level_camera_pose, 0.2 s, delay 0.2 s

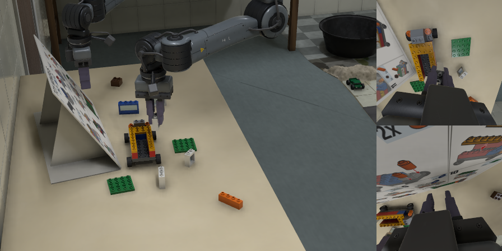R -333 788 1648, 0 100 0, -23 0 97, 29. L -110 810 1451, 0 100 0, 99 0 -15, 15. Base. Camera 925, -1 50 87, 100 3 0
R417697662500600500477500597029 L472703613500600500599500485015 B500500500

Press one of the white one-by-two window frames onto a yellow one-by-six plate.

L470701603500600500599500512000
